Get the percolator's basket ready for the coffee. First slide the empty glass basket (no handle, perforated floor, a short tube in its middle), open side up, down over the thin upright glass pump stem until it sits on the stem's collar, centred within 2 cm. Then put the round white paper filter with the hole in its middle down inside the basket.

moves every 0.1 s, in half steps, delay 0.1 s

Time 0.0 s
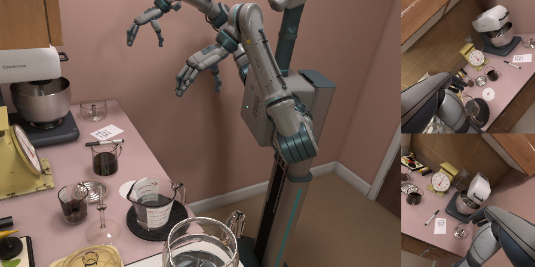C531 R454592562500600500404500470093t515490622i521603619m504605623r487605619l472601598e526577636 L504592469500600500596500528093t515510622i521397619m504395623r487394619l472398598e568607429

hold
Lt500502500i500498499m500499500
Lt500509498i500490495m500494497r500497499l500499500
Lt498518493i500480488m500485491r500491495l499494496
Lt500522487i500475482m500478485r500479487l499489492
Lt502519485i500483485m500480484r500480485l498483485
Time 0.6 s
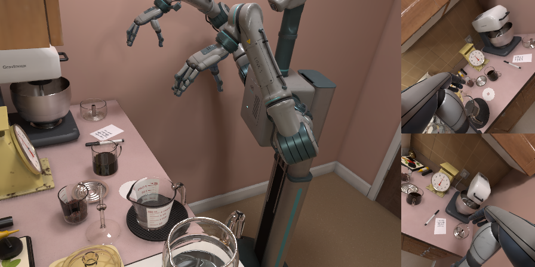C531 R454592562500600500404500470093t515490622i521603619m504605623r487605619l472601598e526577636 L504592469500600500596500528093t514522619i521383612m504386618r487389617l471395597e568607429

Lt500511489i500491490m500489490r500485487l498484484
Lt500505494i500497495m500494493
Lt499501498i500499498m500497497r500495494
Ll499497496
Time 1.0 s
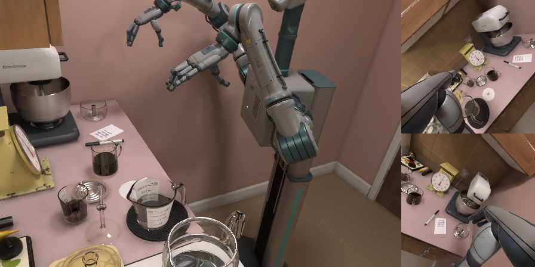C531 R454592562500600500404500470093t515490622i521603619m504605623r487605619l472601598e526577636 L504592469500600500596500528093t515537606i521369599m504370604r487371602l469378580e568607429

Lt500500499l499498497
L497502499497504499500
L491502500492508498500
L486504499489514497500
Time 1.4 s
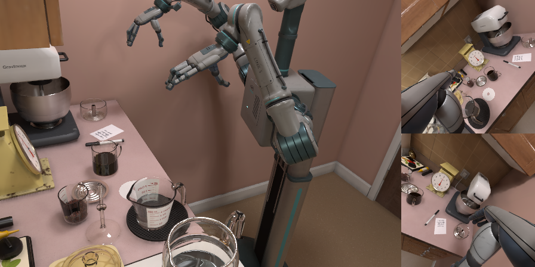C531 R454592562500600500404500470093t515490622i521603619m504605623r487605619l472601598e526577636 L503593468500600498596500526093t515537605i521369599m504368603r487368599l468376577e567607429

L478506498484520495500
L474508498478526494500
L469508499474532494500
L462512498471536493500
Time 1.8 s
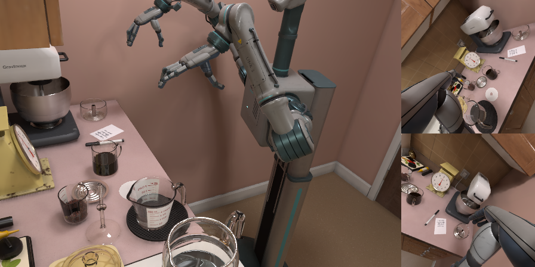C531 R454592562500600500404500470093t515490622i521603619m504605623r487605619l472601598e526577636 L499594468503599484600499510093t514536605i521369599m504368603r487368599l468376577e565606430

L456514499466540492500e467502511
L450514500460546490500e462502514
L444516502456550488500e465500515
L439516502454554487500e466498517
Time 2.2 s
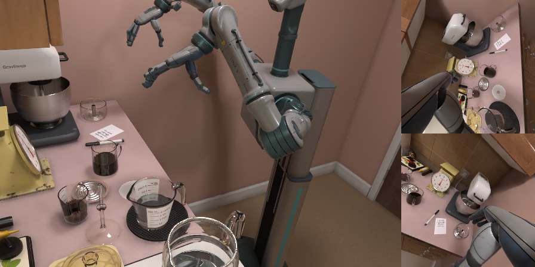C531 R454592562500600500404500470093t515490622i521603619m504605623r487605619l472601598e526577636 L488596467499590456597490478093t514536605i521369599m504368603r487368599l468376577e558606433

L434518505451560486500e462500519
L429518508447564486500e459504521
L422520512444564486500e459500525
L418522518440568483500e458502528
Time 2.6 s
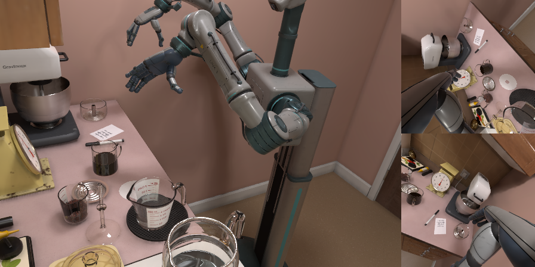C531 R454592562500600500404500470093t515490622i521603619m504605623r487605619l472601598e526576636 L472599467481568429576465446093t514536605i521369599m504368603r487368599l468376577e549606437

L416522526437570482500e458506528
L411524534433574482500e457508531
L412524540433574482500e458510532
L412528547430576482500e459510534
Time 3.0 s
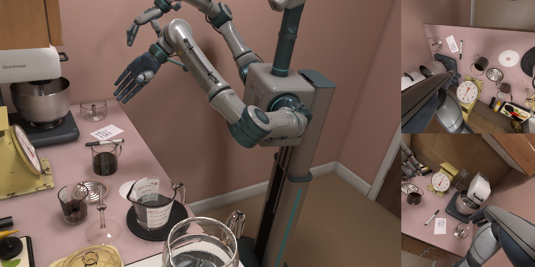C531 R454592562500600500404500470093t515490622i521603619m504605623r487605619l472601598e526577636 L452603473446535423537428442093t514536605i521369599m504368603r487368599l468376577e540606444

L411530559428578483500e462512535
L416532567428576483500e462510539
L419538577425576485500e463512541
L427538582428574485500e467514539
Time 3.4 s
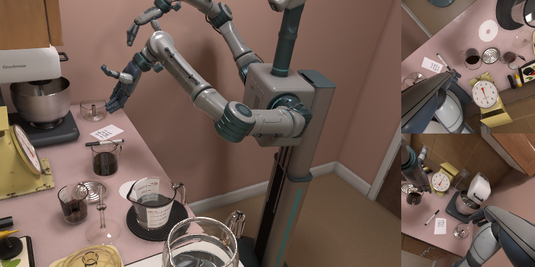C531 R454592562500600500404500470093t515490622i521603619m504605623r487605619l472601598e526577636 L431609488412509454500402480093t514536605i521369599m504368603r487368599l468376577e531608453

L434542587425574485500e468516541
L442546589426572486500e469516543
L450548594428570490500e474516540
L457548595429568492500e475516541
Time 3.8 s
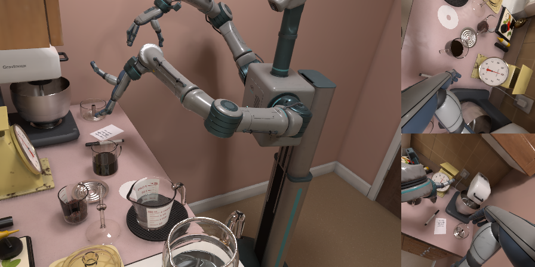C531 R454592562500600500404500470093t515490622i521603619m504605623r487605619l472601598e526577636 L417619510400507503495408539093t514536605i521369599m504368603r487368599l468376577e524611463

L468550591432564492500e477516540
L476550589434558493500e484514537
L483550585436556497500e484512537
L487548580442554498500e486514533
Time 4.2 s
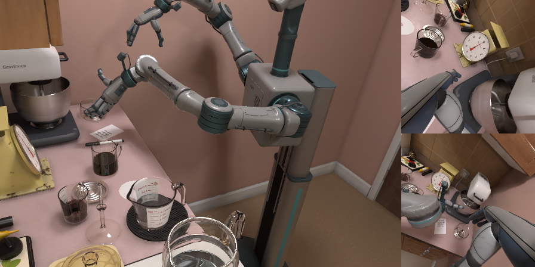C531 R454592562500600500404500470093t515490622i521603619m504605623r487605619l472601598e526577636 L411631532412524541520439577093t514536605i521369599m504368603r487368599l468376577e519614472

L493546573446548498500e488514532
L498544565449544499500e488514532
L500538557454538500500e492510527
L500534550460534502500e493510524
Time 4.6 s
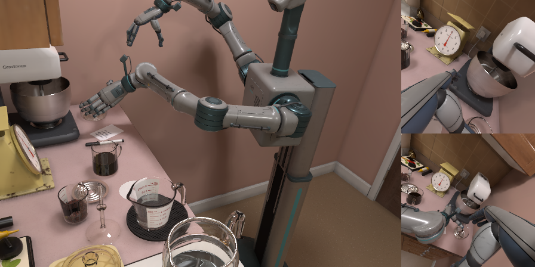C531 R454592562500600500404500470093t515490622i521603619m504605623r487605619l472601598e526577636 L410642548430545556549473583093t514536605i521369599m504368603r487368599l468376577e516617479

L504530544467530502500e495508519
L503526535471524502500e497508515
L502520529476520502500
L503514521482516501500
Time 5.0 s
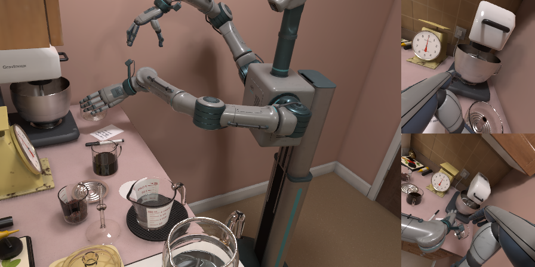C531 R454592562500600500404500470093t515490622i521603619m504605623r487605619l472601598e526577636 L411648557441558556566495575093t514536605i521369599m504368603r487368599l468376577e515619484

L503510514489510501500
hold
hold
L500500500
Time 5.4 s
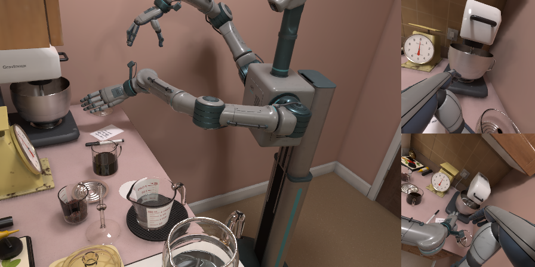C531 R454592562500600500404500470093t515490622i521603619m504605623r487605619l472601598e526577636 L412650560444562556571500570093t514536605i521369599m504368603r487368599l468376577e514620486

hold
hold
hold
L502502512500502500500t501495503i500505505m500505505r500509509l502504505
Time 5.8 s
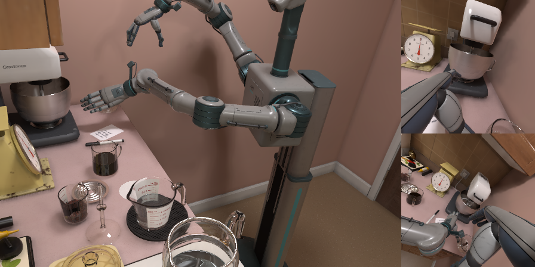C531 R454592562500600500404500470093t515490622i521603619m504605623r487605619l472601598e526577636 L412650560444561556571500571093t514536605i521369599m504368603r487368599l468376577e514620486

L504504528500506500500r500510509
L506508544500508500500t501495504i500506505m500505505r500506506
L509512557500510500500t500495505i500506505m500506505r500504503l500501502
L506516561500510500500t500497502i500503501m500502500l501503504
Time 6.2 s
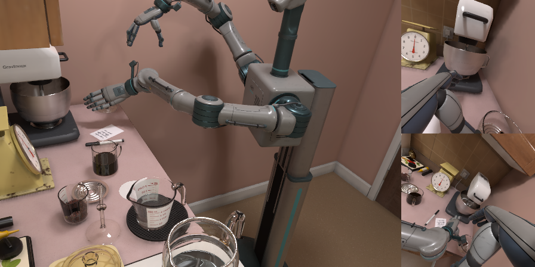C531 R454592562500600500404500470093t515490622i521603619m504605623r487605619l472601598e526577636 L413652567447561559574500567093t515531609i521375604m504373608r487376607l470380582e514620489

L501522559500508500500t500487507i500507503m500504501l501503504
L491532553500506500500t500497502i500501500m500501500
L482538542t501486507i500506504m500505503
L480538534500502500500t500505498i500499501m500501502
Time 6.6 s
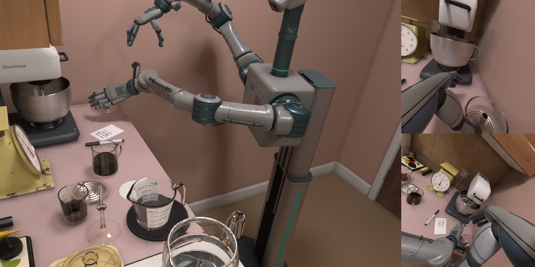C531 R454592562500600500404500470093t515490622i521603619m504605623r487605619l472601598e526577636 L412657580451562561578500563093t515523614i521380607m504377610r487378608l470383585e513624499

L483530523t500495503i500501500m500501500
L488522516t500508496i500496498m500497499
L491514509t500506497i500499499m500499500
Li500499500m500500501
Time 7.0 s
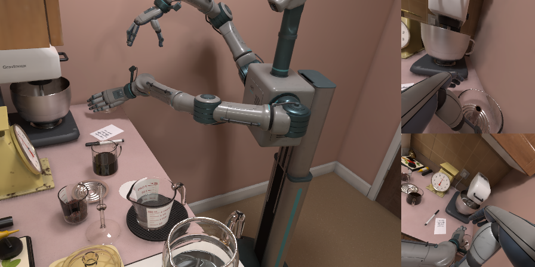C531 R454592562500600500404500470093t515490622i521603619m504605623r487605619l472601598e526577636 L409663585451562562578500562093t516524615i521380607m504378611r487378608l470383586e515629510

Lt499504498i500500501
L498502501
hold
L500498500
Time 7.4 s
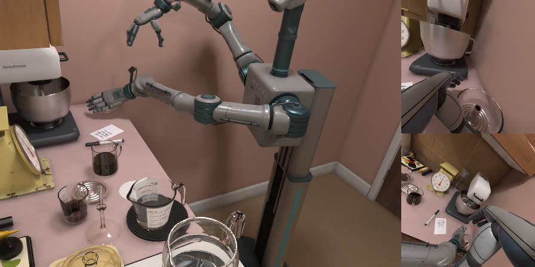C531 R454592562500600500404500470093t515490622i521603619m504605623r487605619l472601598e526577636 L409664585451562562578500562093t516530612i521379608m504378612r487378608l470383586e515629511

L501490506500502500500t499500500
L502484512500506500500t499499501
L506490519500514500500t500499501
L509500525500518500500t501498501
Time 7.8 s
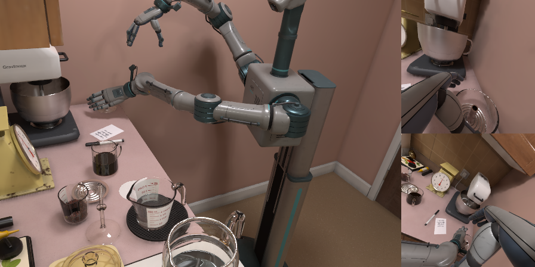C531 R454592562500600500404500470093t515490622i521603619m504605623r487605619l472601598e526577636 L409662587453562564581500559093t514529612i521379608m504378612r487378608l470383586e515629512

L508510523500516500500
L505514518500510500500
L503510510
hold
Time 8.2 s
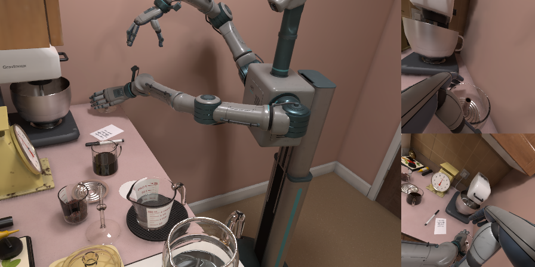C531 R454592562500600500404500470093t515490622i521603619m504605623r487605619l472601598e526577636 L411664592460562568586500551093t516528613i521379608m504378612r487378608l470383586e515630512

hold
hold
Lt500499501i500506504m500504503r500504503l501505505
L497500499t499495503m500504504
Li500506504m500504504r500504503l501505505
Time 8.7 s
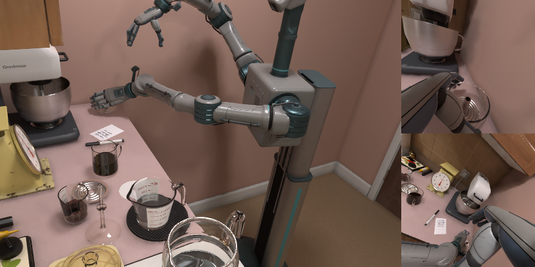C531 R454592562500600500404500470093t515490622i521603619m504605623r487605619l472601598e526577636 L411664592460562568586500551093t516527613i521382610m504380613r487380610l471385588e515630512

Li500505503m500505503r500504503l500505504
L497500499t500498501i500499500m500506504r500504503l500504504
Lt500499500i500499499m500506503r500504503l500505504
L497500499t500498500m500505503r500504503l500505504
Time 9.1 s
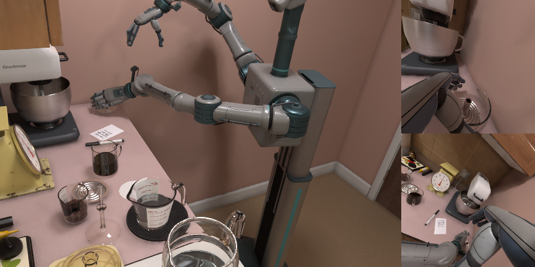C531 R454592562500600500404500470093t515490622i521603619m504605623r487605619l472601598e526577636 L411664592460562568586500551093t515522616i521385612m504386618r488384613l471391593e515630512

Lt500497501m500500499r500505503
L499500498t500496502m500498499r500505503l500507505
Lt500496502i500499500m500498499r500506503l500506504
Lt500496502r500505503
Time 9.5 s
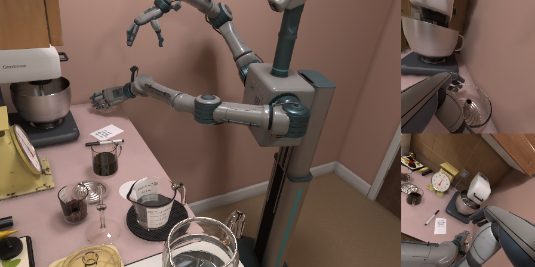C531 R454592562500600500404500470093t515490622i521603619m504605623r487605619l472601598e526577636 L410664591460562568586500551093t515519618i521384611m504387618r488390617l472398598e515630513

Lt500496502r500501500l500503502
Lt500496502r500499499l500503502
Ll500504502
Lt500497502l500504502
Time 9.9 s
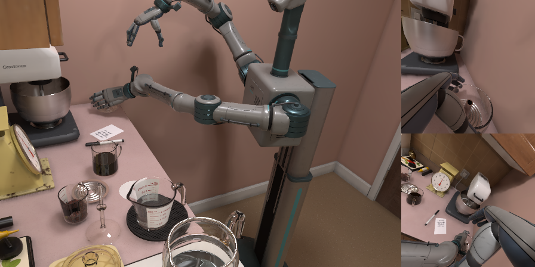C531 R454592562500600500404500470093t515490622i521603619m504605623r487605619l472601598e526577636 L410664591460562568586500551093t515514620i521383611m504386618r488391617l472402601e515630513

Lt500496502r500499500l500504502
Lr500499500
Lt500496501l501500500
hold
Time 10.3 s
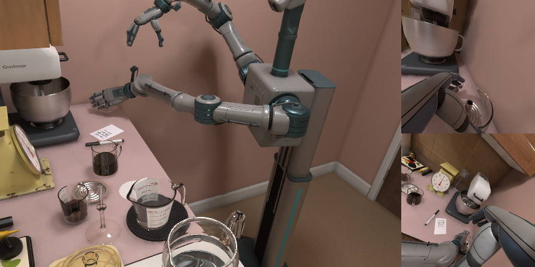C531 R454592562500600500404500470093t515490622i521603619m504605623r487605619l472601598e526577636 L410664591460562568586500551093t515510622i521383611m504386618r488390617l472406602e515630513

Lt500502499i500502501r500501500l500495498
Lt500495500i500505502m500502500l500489494
Lt501488501i500508503m500504501r500502501
Lt501482502i500509503m500506501
hold
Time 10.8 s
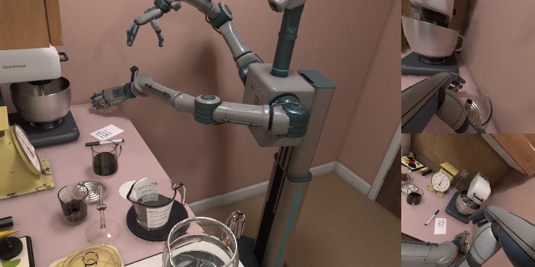C531 R454592562500600500404500470093t515490622i521603619m504605623r487605619l472601598e526577636 L410664591460562568586500551093t515505622i521388613m504388618r488390617l472396597e515630513

Lm500504501r500503501
Lt500488502r500502501
hold
Lr500503501
Lr500502500
L500498500
L503484496r500503501
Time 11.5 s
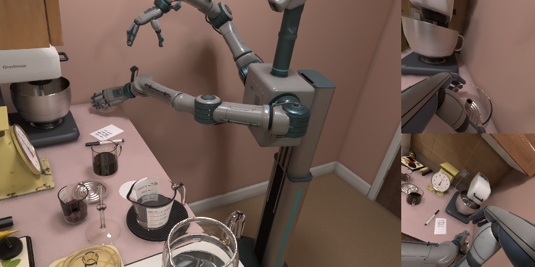C531 R454592562500600500404500470093t515490622i521603619m504605623r487605619l472601598e526577636 L410664591460562568586500551093t515504623i521389613m504389618r487390617l472395596e515630513

L506466490r501502501e495488475
L513444474500498500500e492474452
L521430456500496500500e490464432
L530436435500490500500r500503501e497460412
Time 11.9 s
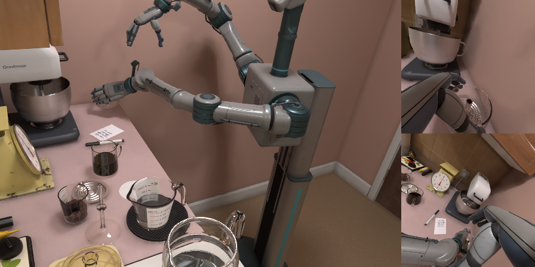C531 R454592563500600500404500470093t515490622i521603619m504605623r487605619l472601598e526577636 L412655587459562567585500552093t515504623i521389613m504389618r488390617l472395596e514627507

L536446413500484500500i499504502
L539458405500484500500
L539460402500482500500t500488501
L539460402500482500500r501502501
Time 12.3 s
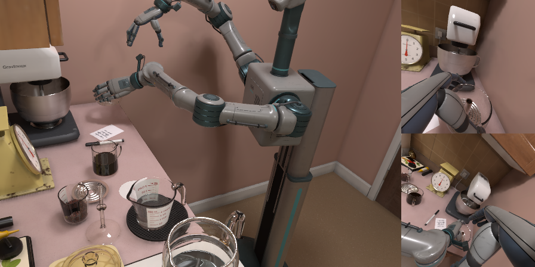C531 R454592562500600500404500470093t515490622i521603619m504605623r487605619l472601598e526576636 L420644568451561562579500562093t515504623i521389614m504389618r487390617l472395596e514618487

L537462406499484498500
L538462403501482497500i500505502r501503501e534472426
L537464402501482497500r501504501e538478428
L537466402500482500500
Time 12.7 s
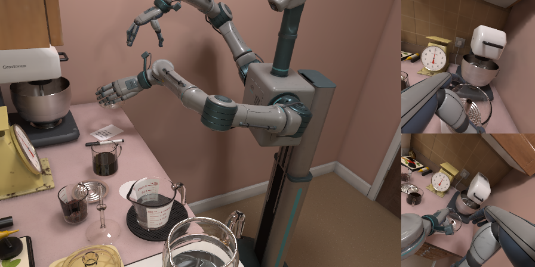C531 R454592563500600500404500470093t515490622i521603619m504605623r487605619l472601598e526577636 L428636547443561555569500572093t514504622i521389614m504389618r487390617l472395596e521610469

L539466401500482500500r501503501
L539470401499482498500r501502501
L539472401499482498500
L539476398499482498500e554492445
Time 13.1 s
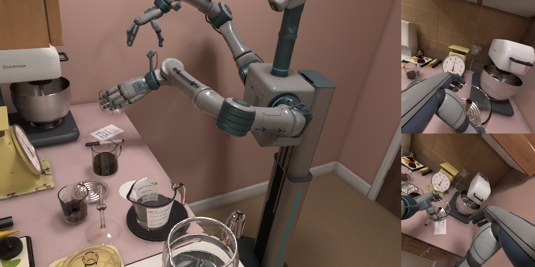C531 R454592562500600500404500470093t515490622i521603619m504605623r487605619l472601598e526577636 L435629525436561547559500581093t514504622i521389614m504389618r487390617l472395596e531605454

L539478398499482498500r501503501e557498446
L538478396500480500500e560500448
L538480396500480500500i500504501
L539484398499482498500r500503501
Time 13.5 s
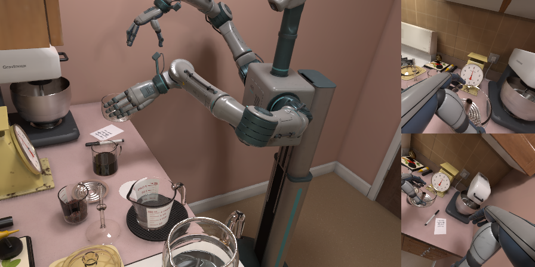C531 R454592562500600500404500470093t515490622i521603619m504605623r487605619l472601598e526576636 L443624502430561537547500588093t514504622i521389614m504389618r487390617l472395596e543604442

L538486399499482498500
L538488399500482500500i500504502
L538490396500482500500
L538492399500482500500
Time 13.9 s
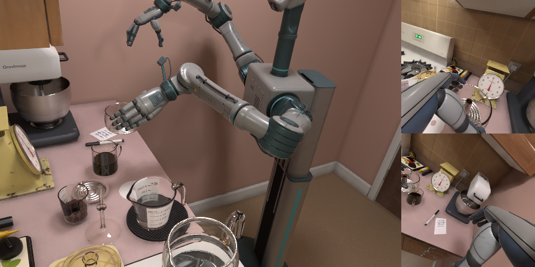C531 R454592562500600500404500470093t515490622i521603619m504605623r487605619l472601598e526577636 L451621479426561528535500594093t514504622i521389614m504389618r487390617l472395596e558606433

L538492396500482500500
L539494398499482498500e559530479
L539494398499482498500
L536496400500482500500r501503501
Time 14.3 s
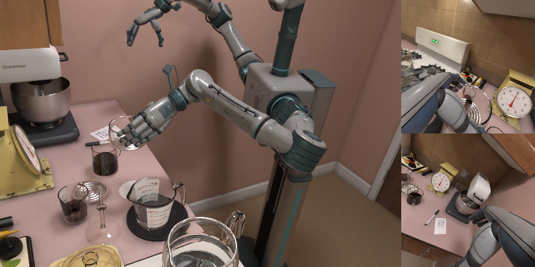C531 R454592562500600500404500470093t515490622i521603619m504605623r487605619l472601598e526576636 L460620456423562517522500598093t514504622i521389614m504389618r487390617l472395596e572611427

L538494399500482500500
L538494396500482500500
L536494400500482500500
L536494400500482500500
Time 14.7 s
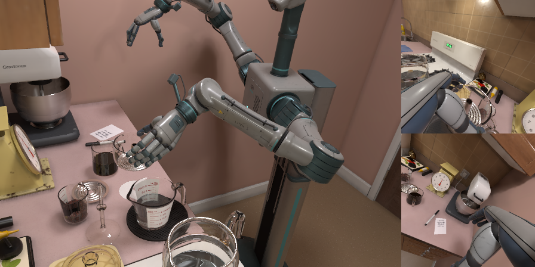C531 R454592562500600500404500470093t515490622i521603619m504605623r487605619l472601598e526576636 L467618432422562507509499600093t514504622i521389614m504389618r487390617l472395596e584616425

L536496404499484498500
L531496416497486499500
L524496436498488501500
L518496454500490500500
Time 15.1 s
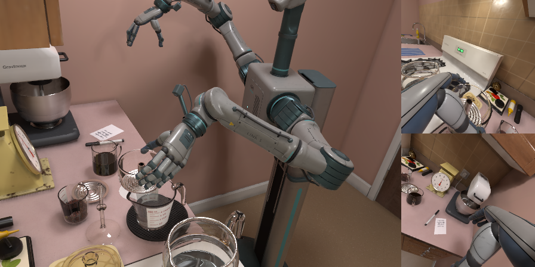C531 R454592562500600500404500470093t515490622i521603619m504605623r487605619l472601598e526576636 L474617412422562498497500600093t514504622i521389614m504389618r487390617l472395596e591621425

L510498474
L505498488500498500500
hold
Li500503501
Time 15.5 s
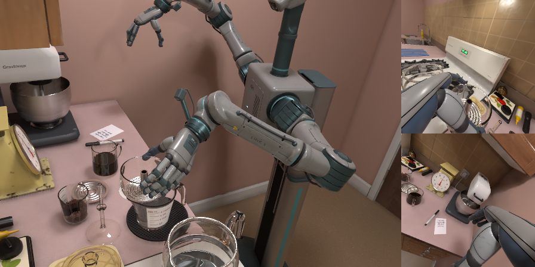C531 R454592562500600500404500470093t515490622i521603619m504605623r487605619l472601598e526576636 L476617406422562495494500600093t514504622i521389614m504389618r487390617l472395596e593622425

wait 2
L490488503499500503500t500489501
L479480507498500505500
L469488510498500517500
L464502513498498529500
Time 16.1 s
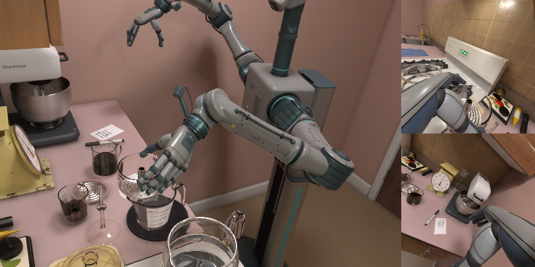C531 R454592562500600500404500470093t515490622i521603619m504605623r487605619l472601598e526576636 L474615407420560495494500600093t514504622i521389614m504389618r487390617l472395596e591620425

L464510513498500533500
L464516513496500534500r501504501
L462520514496500534500
L459522516497500531500
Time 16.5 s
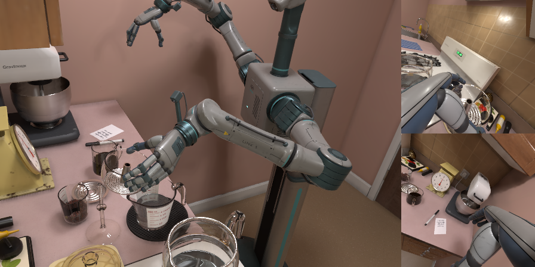C531 R454592562500600500404500470093t515490622i521603619m504605623r487605619l472601598e526576636 L465616410409540494493500600093t514504622i521389614m504389618r487390617l472395596e590621425

L458522514498500522500t501489501i499503501r501502501
L463520512500500512500
L474516507
L486508503i500503501r500504502
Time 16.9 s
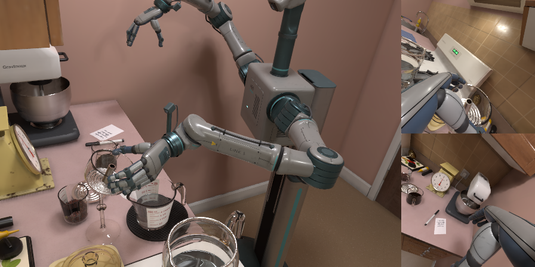C531 R454592562500600500404500470093t515490622i521603619m504605623r487605619l472601598e526576636 L456620413403525494494500600093t514504622i521389614m504389618r487390616l472395596e585620425

L494502501
Lr500505502
Lr501506502
hold
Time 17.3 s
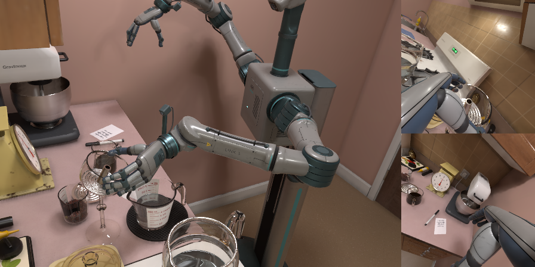C531 R454592562500600500404500470093t515490622i521603619m504605623r487605619l472601598e526576636 L454622414403524494494500600093t515504622i521389614m504389618r487391617l472395596e583620425

L500500500r501505502
L500504500r501504501
L500508500
L500508500r501505502
L503510501r501503501
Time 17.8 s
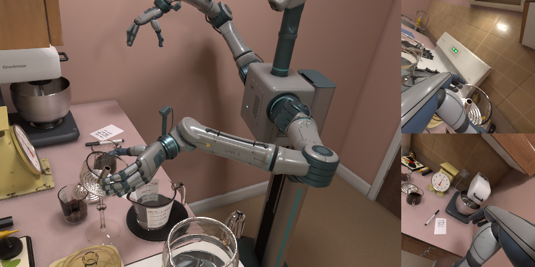C531 R454592562500600500404500470093t515490622i521603619m504605623r487605619l472601598e526576636 L454623414403524494494500600093t515504622i521389614m504389618r487391617l472395596e583620425

L503510501t500488502
L500508500r501505502
L500510500r501504502
L500496500t499488501
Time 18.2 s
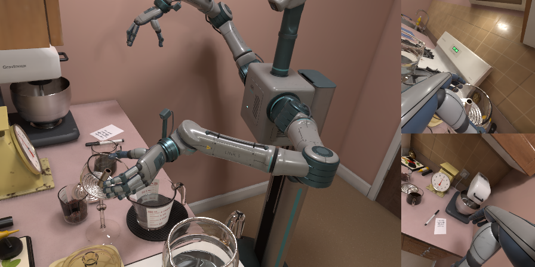C531 R454592562500600500404500470093t515490622i521603619m504605623r487605619l472601598e526576636 L454625414403524494494500600093t515504622i521389614m504389618r487391617l472395596e583620425

Lr501505502
hold
Lt500489501m501504501
hold
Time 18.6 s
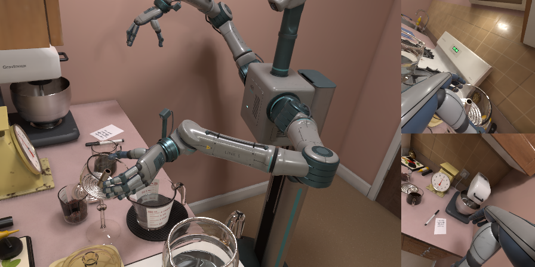C531 R454592562500600500404500470093t515490622i521603619m504605623r487605619l472601598e526576636 L454624414403524494494500600093t514504622i521389614m504389618r487390617l472395596e583620425

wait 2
L498496501501500502500
L497494502
L494496501
L490498499
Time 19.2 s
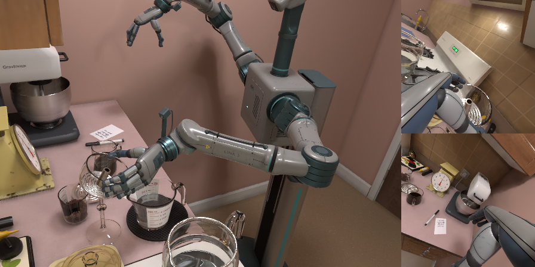C531 R454592562500600500404500470093t515490622i521603619m504605623r487605619l472601598e526576636 L453624414403524494494500600093t514505622i521389614m504389618r487391617l472395596e582620425

L490500499
L493502499m500504501
L496506500501500497500
L496504500500500488500
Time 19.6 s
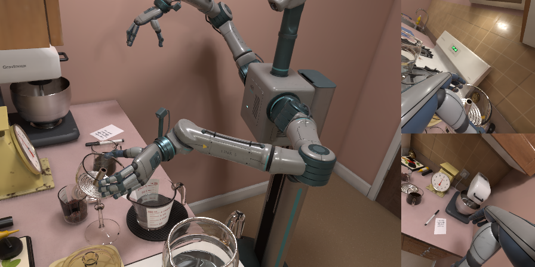C531 R454592562500600500404500470093t515490622i521603619m504605623r487605619l472601598e526576636 L452624414403524494494500600093t514505622i521389614m504389618r487391617l472395596e581619425

L492498498501500477500
L487492498502500471500t501488501i500502501
L487492501503500469500
L487494501503500469500
